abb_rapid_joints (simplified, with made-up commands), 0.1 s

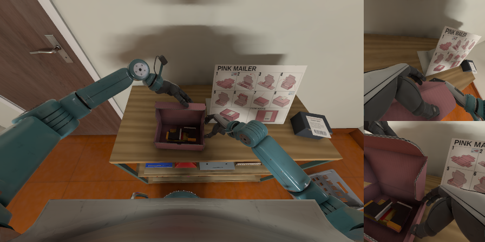R joints 10 31 -27 119 26 -58 54, 438 -114 841, 1 55 -83, 100 -7 -3, 65, tips 15 8 124, 23 88 125, 4 88 125. L joints 68 25 -66 81 97 -63 64, 486 -25 968, -58 -73 -37, -72 24 65, 70, tips 15 -4 124, 21 -90 125, 4 -89 125. Torso joints 314. Base. Head 0 56. Camera 136 0 1357, 56 0 -83, 0 -100 0
T_ROB_R: MoveAbsJ [10.4,31.1,-27.3,119.3,26.2,-58.1,54.4], v10, fine, tool0;
T_ROB_R: g_MoveTo 64.8;
T_ROB_R: Set_thumb [15.3,8.4,124.0];
T_ROB_R: Set_index [22.9,88.0,125.2];
T_ROB_R: Set_middle [3.9,88.3,125.0];
T_ROB_L: MoveAbsJ [67.9,25.1,-66.2,81.0,96.7,-62.6,63.9], v10, fine, tool0;
T_ROB_L: g_MoveTo 70.1;
T_ROB_L: Set_thumb [15.5,-4.2,124.0];
T_ROB_L: Set_index [21.3,-89.6,125.3];
T_ROB_L: Set_middle [3.7,-89.0,125.5];
Set_torso [314.0];
Set_base [0.0,0.0,0.0];
Set_head [0.1,56.1];

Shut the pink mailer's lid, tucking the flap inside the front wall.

T_ROB_R: MoveAbsJ [10.7,30.8,-27.9,118.3,26.3,-58.8,54.3], v60, fine, tool0;
T_ROB_R: g_MoveTo 68.0;
T_ROB_R: Set_thumb [15.4,5.7,124.0];
T_ROB_R: Set_index [20.9,88.5,125.3];
T_ROB_R: Set_middle [3.9,88.4,125.0];
T_ROB_L: MoveAbsJ [64.9,28.9,-67.6,91.9,89.1,-56.1,64.5], v500, fine, tool0;
T_ROB_L: g_MoveTo 70.2;
T_ROB_L: Set_thumb [15.1,-4.5,124.0];
T_ROB_L: Set_index [21.5,-89.7,125.3];
T_ROB_L: Set_middle [3.8,-89.1,125.5];
Set_base [0.0,-0.1,0.0];
Set_head [0.1,56.0];
